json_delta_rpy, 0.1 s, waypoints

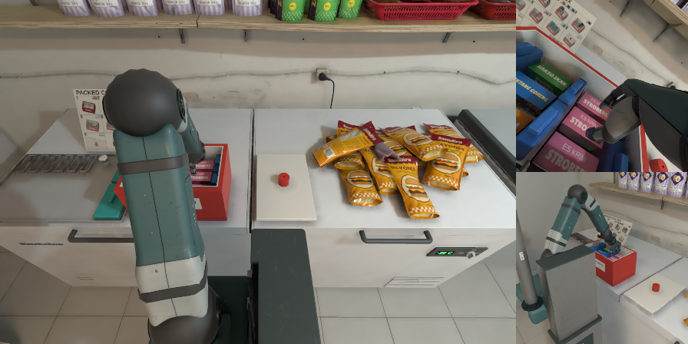R 174 -535 195, 15 -3 -99, -3 -100 3, 30, tips 15 16 124, 15 77 126, 6 44 65. Base. Head -90 48. Camera -60 94 865, 0 -67 -74, -100 0 0

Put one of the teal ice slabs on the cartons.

{"arm": {"position": {"x": -6.4, "y": -10.2, "z": 44.4}, "rotation": {"roll": 0.1, "pitch": 0.0, "yaw": 0.0}, "grip": 0.30, "thumb": {"thumb_x": 0.1, "thumb_y": 0.5, "thumb_z": 0.0}, "index": {"index_x": 0.0, "index_y": 0.1, "index_z": 0.0}, "middle": {"middle_x": 0.0, "middle_y": -0.4, "middle_z": 8.3}}, "base": {"forward": -0.8, "left": 0.0, "turn_left": 0.0}, "head": {"pan": 0.4, "tilt": 0.0}}
